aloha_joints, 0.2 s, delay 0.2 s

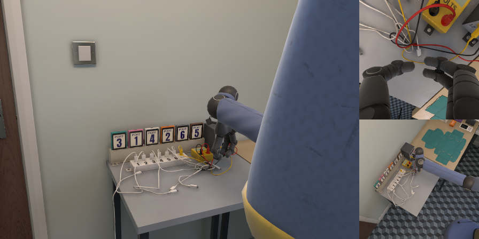R joints 21 18 8 75 59 -107 9, 741 -598 62, 0 1 -100, 17 -99 -1, 18, tips 0 -21 159, 15 20 160, -15 19 160. Torso joints 936. Base. Camera 48 349 602, 67 -67 -31, -70 -72 4
[0.365, 0.317, 0.134, 1.310, 1.022, -1.860, 0.152, 0.12, 0.000, -0.021, 0.159, 0.015, 0.020, 0.160, -0.015, 0.019, 0.160, 0.936, 0.000, 0.000, 0.000]

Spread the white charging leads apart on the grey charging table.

[0.367, 0.306, 0.141, 1.295, 1.033, -1.832, 0.165, 0.12, 0.000, -0.021, 0.159, 0.015, 0.020, 0.161, -0.015, 0.020, 0.160, 0.936, 0.000, 0.000, 0.000]
